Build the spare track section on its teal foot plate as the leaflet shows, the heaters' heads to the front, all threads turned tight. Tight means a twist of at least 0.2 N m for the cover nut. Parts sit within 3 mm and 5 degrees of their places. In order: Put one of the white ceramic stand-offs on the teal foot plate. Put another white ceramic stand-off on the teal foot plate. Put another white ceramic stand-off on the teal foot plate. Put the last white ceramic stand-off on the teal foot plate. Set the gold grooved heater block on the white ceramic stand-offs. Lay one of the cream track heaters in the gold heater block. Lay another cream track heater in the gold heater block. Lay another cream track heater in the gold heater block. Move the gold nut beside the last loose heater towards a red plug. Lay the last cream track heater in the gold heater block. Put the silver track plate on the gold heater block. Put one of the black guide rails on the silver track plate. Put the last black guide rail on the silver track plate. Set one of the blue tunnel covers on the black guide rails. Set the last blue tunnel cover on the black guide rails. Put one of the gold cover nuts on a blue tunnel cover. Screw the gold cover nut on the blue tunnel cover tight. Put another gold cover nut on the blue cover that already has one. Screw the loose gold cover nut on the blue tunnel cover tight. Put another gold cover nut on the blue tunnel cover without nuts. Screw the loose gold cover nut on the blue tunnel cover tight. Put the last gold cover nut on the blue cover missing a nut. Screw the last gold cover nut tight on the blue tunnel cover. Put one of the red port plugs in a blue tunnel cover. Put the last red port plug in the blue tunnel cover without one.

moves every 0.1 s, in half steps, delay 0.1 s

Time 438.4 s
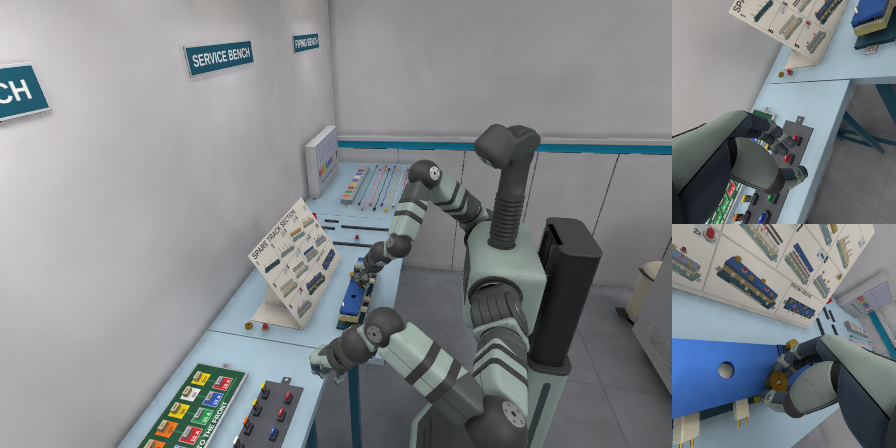C528 R512687490500600500441500581022t513521605i520556606m504556605r492535547e562592503 L486670388499600500575501434024t513479604i519443605m505443605r492466555e554638336

R502500501498386499500m501505500r500499504
R502500501500392500500t500498500r500499505e533494613
R502500501499398502500r500499505e537500601
R503500499500400500500t500501500i500501500r500500504e536502580
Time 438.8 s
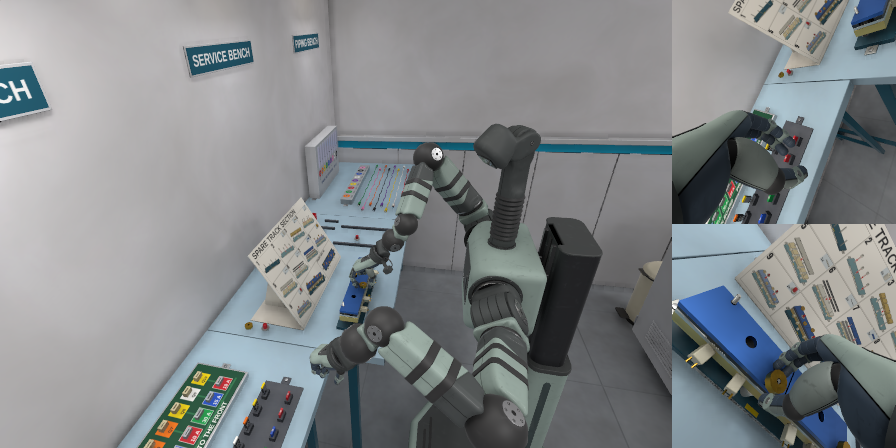C528 R512688491501600500401501511031t512517604i520560605m505561605r492534552e570590526 L486670389499600500575501434024t513479604i519443605m505443605r492466555e554638336

R503500499500398500500r500500503e527506559
R502500501498394499500
R502500501498388499500
R501500503499384502500
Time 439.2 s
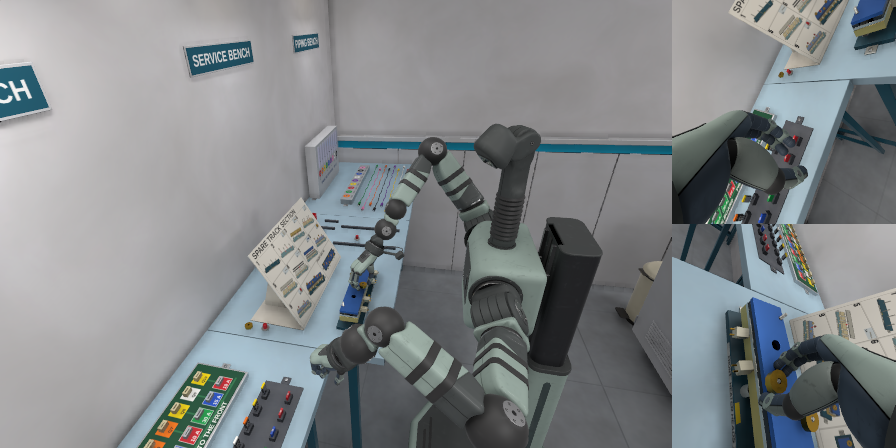C528 R512688490501600499422501438030t512518604i520561605m505561605r492534555e573595540 L487670388499600500575501434024t513479604i519443605m505443605r492466555e554638335

R501500503499384502500
R503498499500384500500
R503498499500384500500
R504500500500384500500
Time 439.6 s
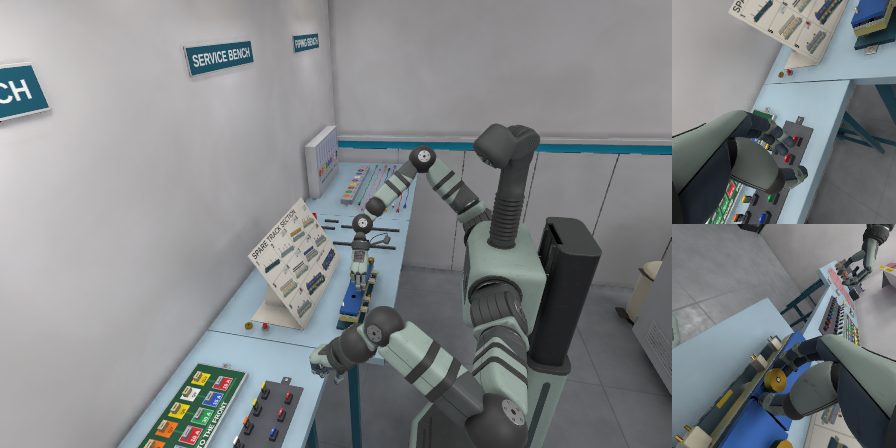C528 R512687490500600500487500401030t512518604i520561605m505561605r492534555e566600539 L486670389499600500575501434024t513479604i519443605m505443605r492466555e554638335

R504500501500384500500
R504498501500386500500
R506500502500386500500
R506500502500390500500t500503500i500497500m500498500
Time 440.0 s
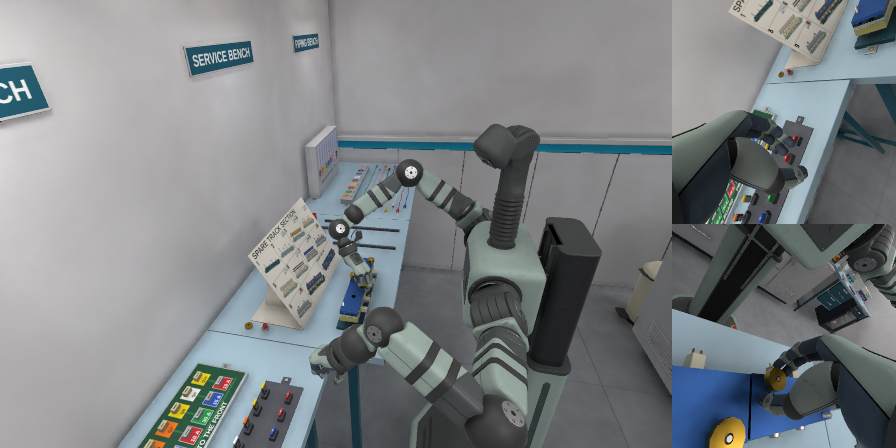C528 R512687490500600500568500427030t512518604i520561605m505561605r492534555e554606524 L486670388499600500575501434024t513479604i519443605m505443605r492466555e554638335

R504498500501408498500t500505500i500494500m500495500
R504498501501434498500t500505500
R503500503500466500500t500505500i500494500m500495500
Rt500504500i500499500m500495500
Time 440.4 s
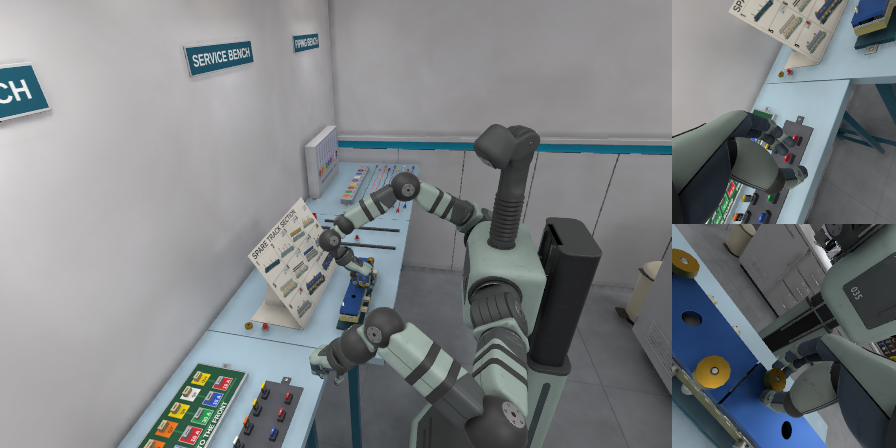C528 R512687490501600500600499490021t512522605i520556606m505556605r492534555e548610507 L486670388499600500575501434024t513479604i519443605m505443605r492466555e554638335

Rt500499500m500495500
Rt501506499i500495499m500498499
R502500501500510500500t502514495i499491497m500495497r500500498
R502500501500536500500t503522492i498488496m500491495
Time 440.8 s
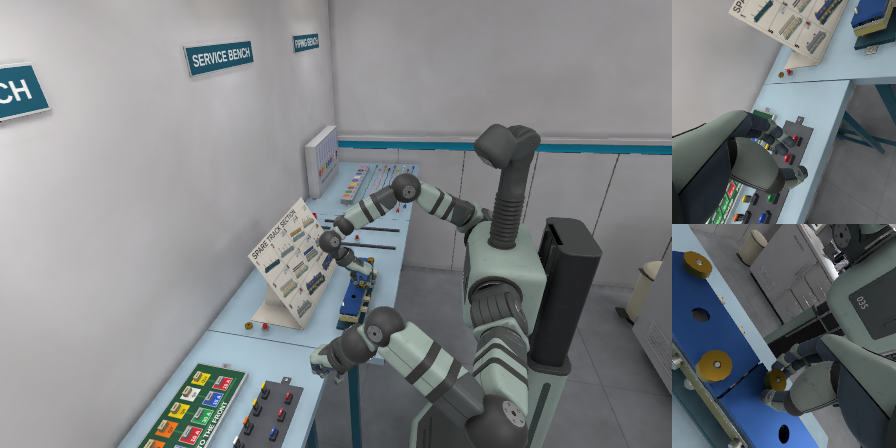C528 R512687491501600500600500492020t512522605i520556606m505554606r492534555e548610506 L486670388499600500575501434024t513479604i519443605m505443605r492466555e554638336

R503500503500564500500t502518494i498490497m500492497r500500497
R503498503499590502500t502517495m499493497
R504498501500608500500t503517495i499489497r500500498
R504498501500616500500t504519493i499488496m499491496r500500498
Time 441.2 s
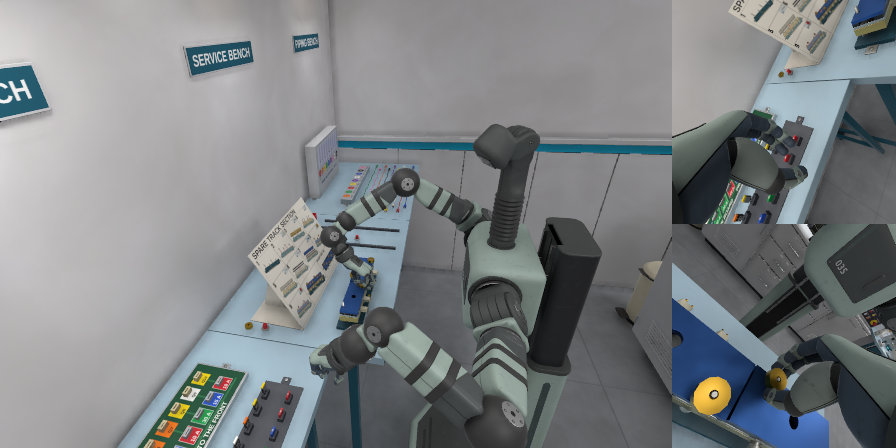C528 R512687491500600500586500449017t511525604i520555605m505554605r492534552e551608518 L486670388499600500575501434024t513479604i519443605m505443605r492466555e554638336

R504498501500616500500t505520493r500500498
R502498501500614500500r500500498e558476573
R503498499500614500500r500500498
R504498500500614500500
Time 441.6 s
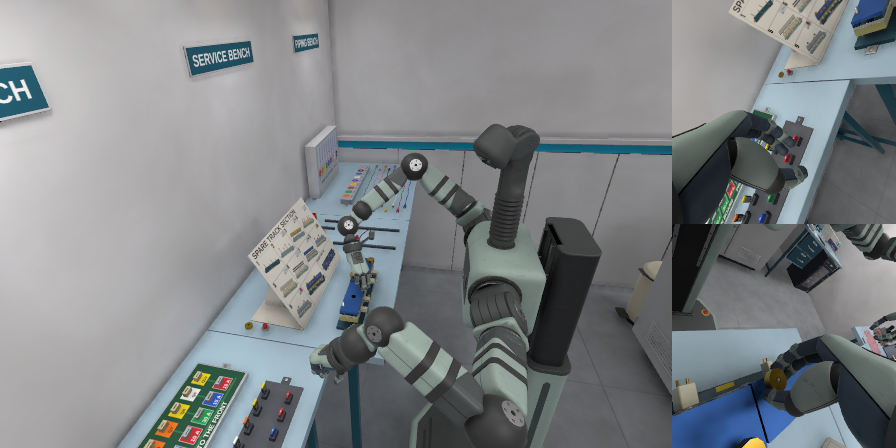C528 R512688490501600500505500400016t511524604i521554605m505553604r492534550e565601538 L486670388499600500575501434024t513479604i519443605m505443605r492466555e554638335

R504498500499614502500
R503500499500614500500t506520493i497489497m500492497r500501499
R503500499500614500500
R503500499502610501500e503466446
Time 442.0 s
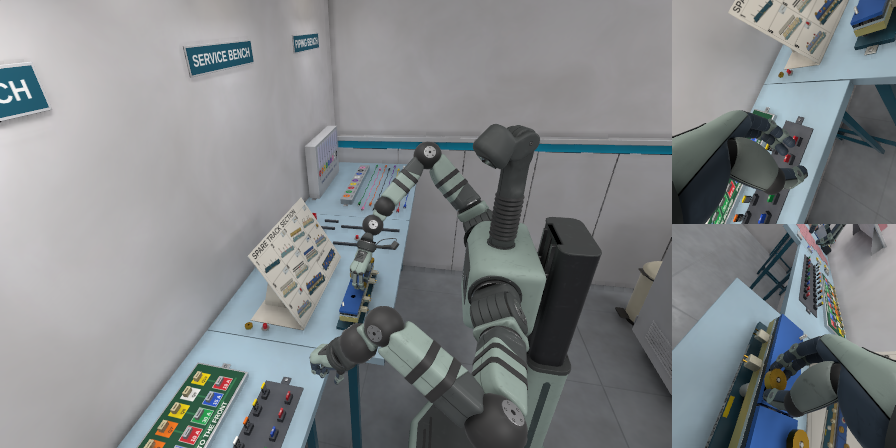C528 R512688490501600499427500432016t511524604i521554605m505553605r492535548e574593538 L486670389499600500575501434024t513479604i519443605m505443605r492466555e554638335

R503500499502606501500r499501499e481486448
R503500499500602500500e462500443
R501500498500600500500e458496407
R501500498503606499500
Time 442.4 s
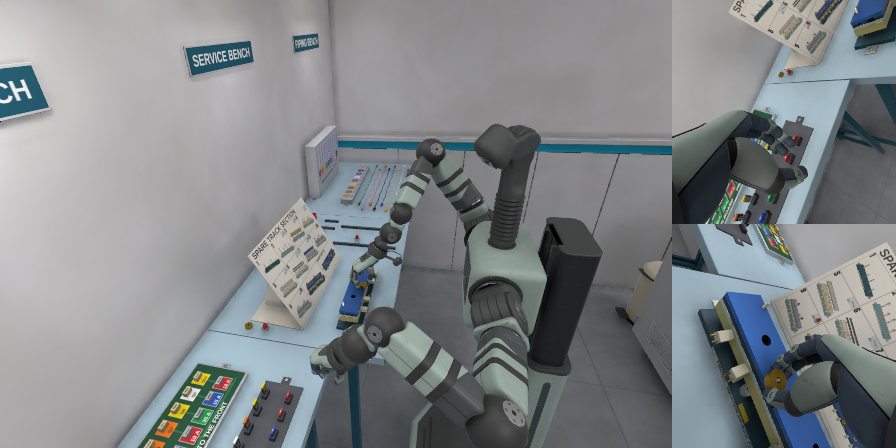C528 R512688491501600499400500495017t511524604i520554606m505553605r491536547e571591529 L486670388499600500575501434024t513479604i519443605m505443605r492466555e554638336

R501500498503612499500t506521493i498489496m500493497
R500500500502616501500
R500500500500616500500e461538404
R500500500500604500500e459546433
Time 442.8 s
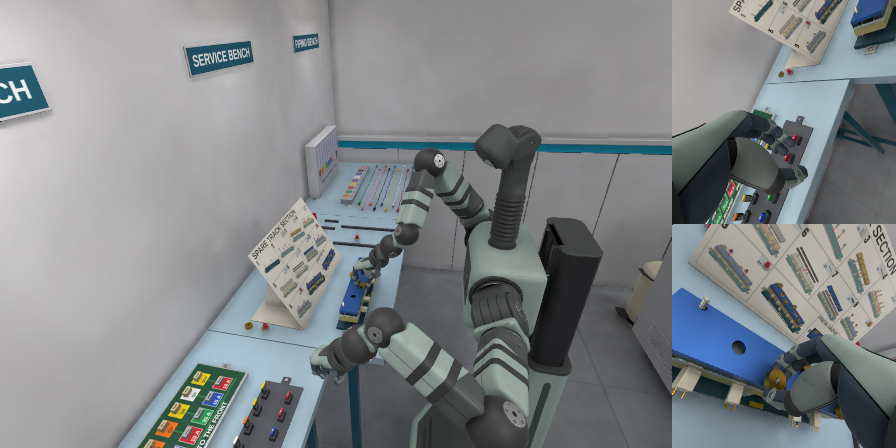C528 R512688491500600500428500569017t511524604i520553605m505553605r491536547e564591503 L487670388499600500575501434024t513479604i519443605m505443605r492466555e554638336

R500500500500584500500t506519494i498490497e455552462
R501498498500554500500t503509498i499496499m500497499e464542482
R500498500501524498500t500500499i501500500m500501500
R500500500500486500500t500499500i500501500e509492493
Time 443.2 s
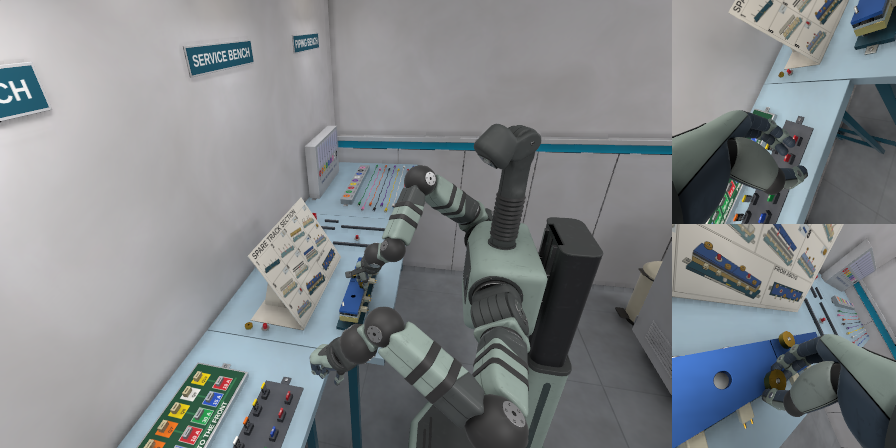C528 R512687491499600500481500598017t511523605i520554605m505553605r491536547e556600495 L486670388499600500575501434024t513479604i519443605m505443605r492466555e554637336

R501500498500452500500m500501500
R503500499498422499500t501500500i500502500m500501500
R502500501499402497500t501499500i500502500m500502500
R502500501500394500500t501495500i500506500m500506500r500499501
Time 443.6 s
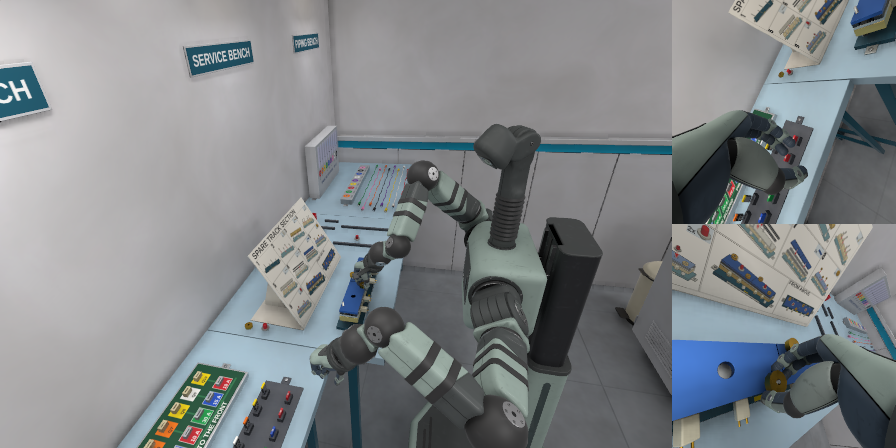C528 R512687491500600500452500588022t511521605i520555606m505555605r491536547e560596499 L486670388499600500575501434024t513479604i519443605m505443605r492466555e554638336

R503500499500392500500r500499504
R503500499498392499500t501498500i500505500m501504500r500499504
R502502501498394499500i500503500r501499505e536502614
R503502503500396500500t500501500r501499504e541498584
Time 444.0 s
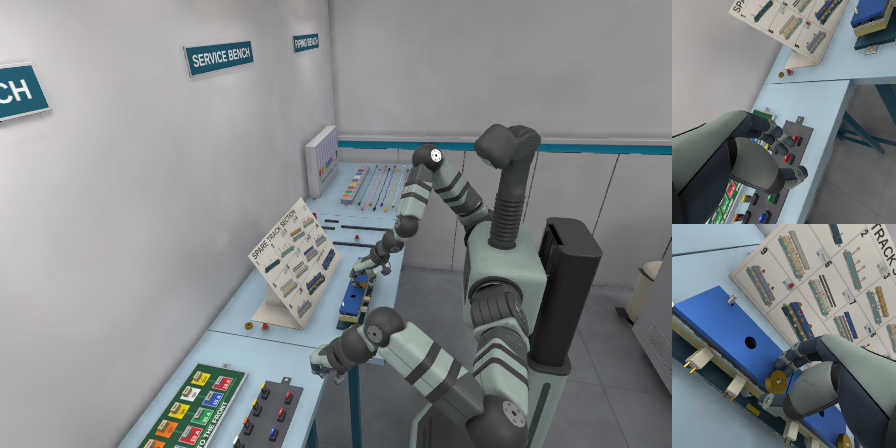C528 R512688490501600499401501516031t512517605i520561605m505561605r491535551e569591526 L486670388499600500575501434024t513479604i519443605m505443605r492466555e554638336

R504500501500396500500t500501500r500499504e532510574
R503500499500394500500r500500502
R500500500499392502500
R501500503499390502500i500499500
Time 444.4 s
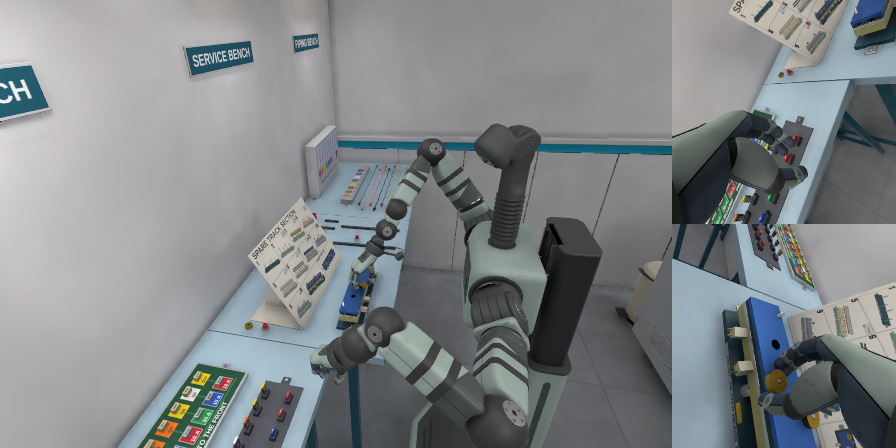C528 R512688490501600500414501450031t513518605i520562605m506561605r492534555e573594538 L487670388499600500575501434024t513479604i519443605m505443605r492466555e554638335

R501500503500390500500
R502500501500390500500
R503500499500390500500i500499500
R504500500500400500500
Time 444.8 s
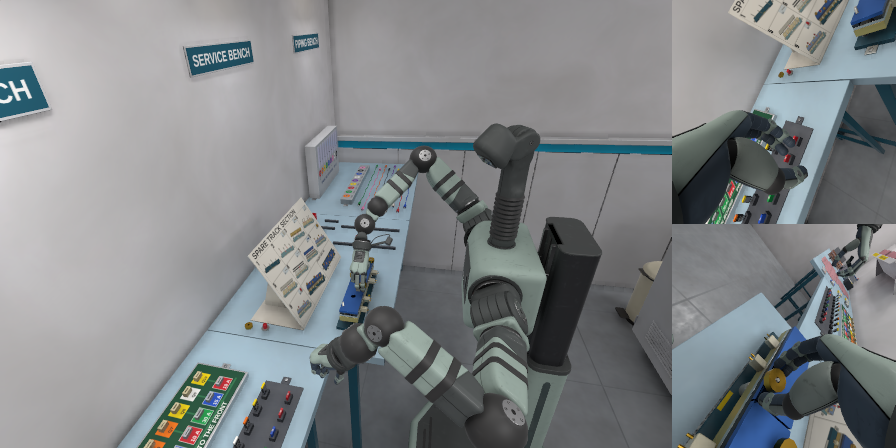C528 R512687490500600500479500402031t513518605i520562605m506561605r492534555e568601542 L486670388499600500575501434024t513479604i519443605m505443605r492466555e554638335

R504500501500418500500
R504500501500446500500
R504500501500476500500
hold
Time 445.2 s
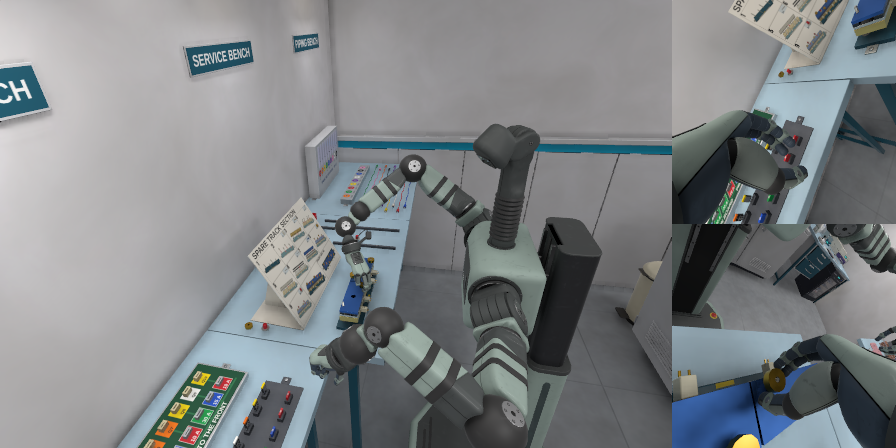C528 R512687490500600500539500408030t513518605i520561605m506561605r492534555e559604533 L486670388499600500575501434024t513479604i519443605m505443605r492466555e554638335

hold
hold
Rt500503500i500496500m500497500
Rt500505500i500495500m500495500
Ri500495500
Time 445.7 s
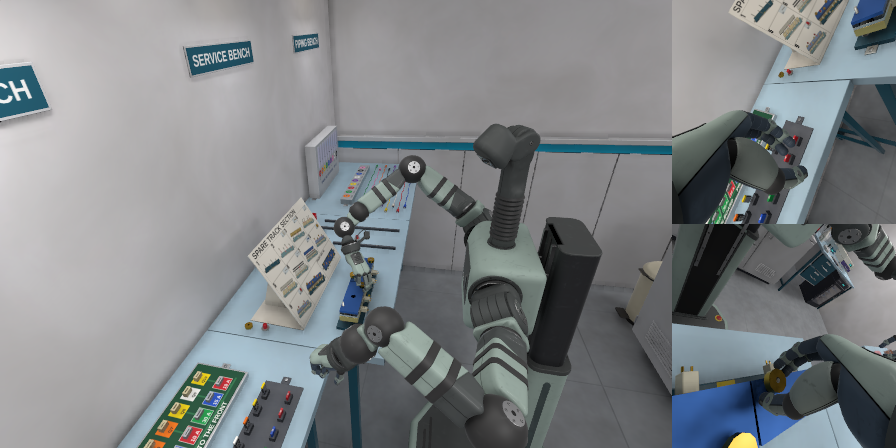C528 R512687490500600500541500409029t512518605i520560605m506560605r492534555e558604533 L486670388499600500575501434024t513479604i519443605m505443605r492466555e554638335

Rt500505500i500495500m500495500
Rt500505500i500499500m500495500
Rt500503500m500495500
Rt501506498i499496499m500498499
Rt502517494i499490497m499494496r500500498
Rt503525491i498486496m499490495
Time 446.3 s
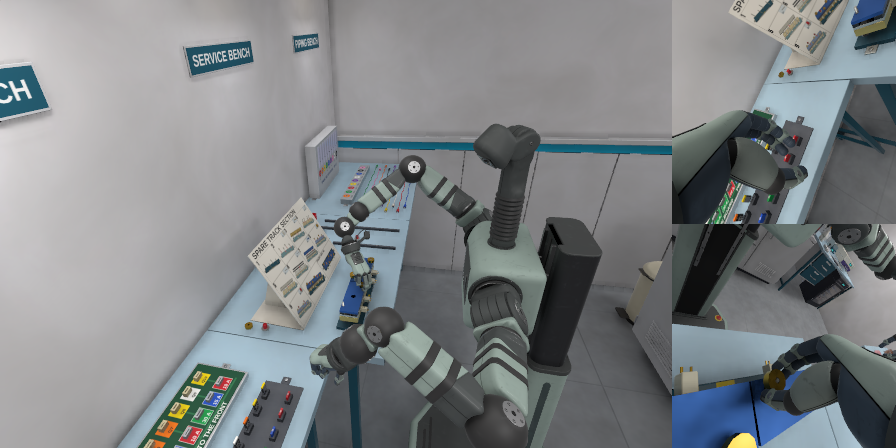C528 R512687490500600500541500409020t513522605i520556606m506554606r492534555e558604532 L486670388499600500575501434024t513479604i519443605m505443605r492466555e554638335

Rr500500497
R504498501500510500500t502524491m500490496
R504498501500528500500t502525490i498485495r500500498
R503498503500548500500m500490496r500500498
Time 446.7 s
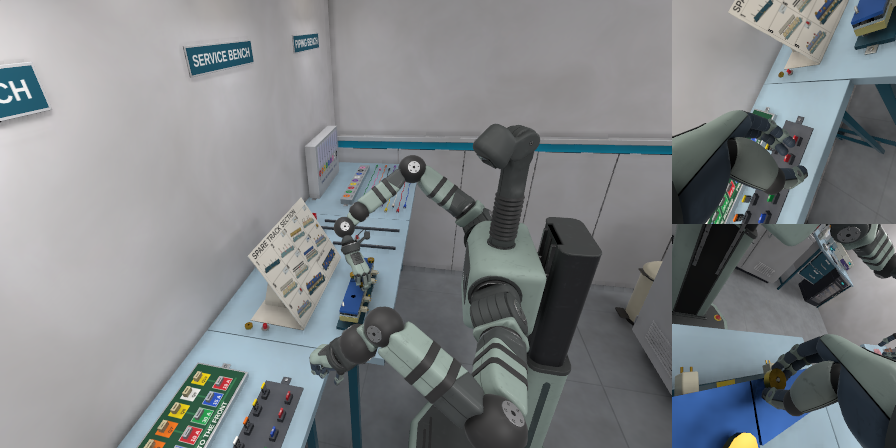C528 R512688490501600500535500406017t512524604i519554606m505553604r492534552e560604534 L486670388499600500575501434024t513479604i519443605m505443605r492466555e554638335

R503498503500566500500t505526490r500500498
R502498501499574502500m499489495r500500498
R502498501499576502500
R502498501500576500500t506526489r500501498e534490528
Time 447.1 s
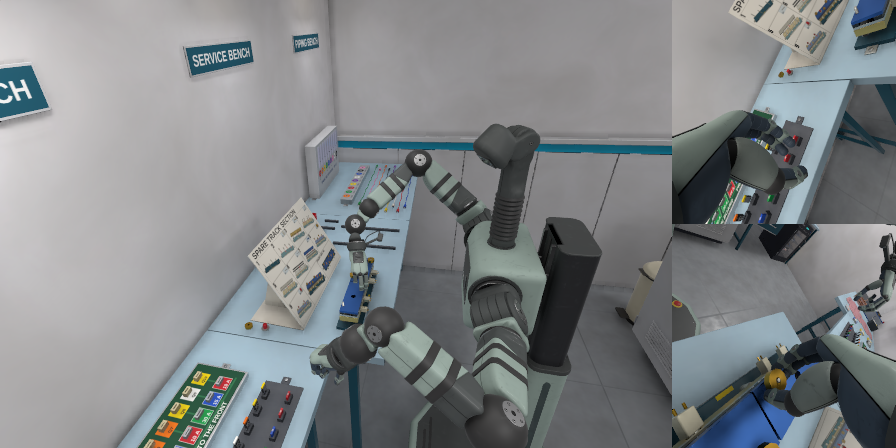C528 R512688490501600500493500400016t510525604i520554605m505553605r492534550e566601540 L486670388499600500575501434024t513479604i519443605m505443605r492466555e554638335

R502500501500576500500
R502498501500578500500
R502498501500578500500
R503500499500576500500t507526489m500488495r500501499
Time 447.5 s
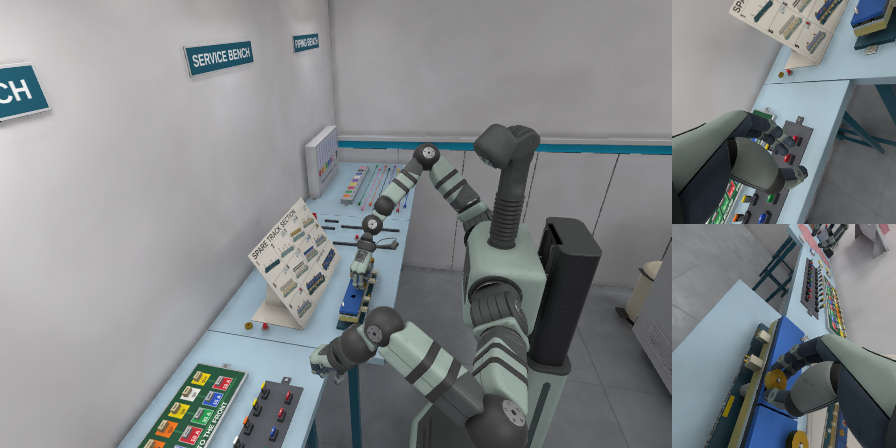C528 R512688490501600499439500421016t510525604i520554605m505553605r492535548e573598544 L486670388499600500575501434024t513479604i519443605m505443605r492466555e554638335

R503500499500576500500
R503498499502578501500
R501498496502578501500t509526489i498486495
R501498496500570500500
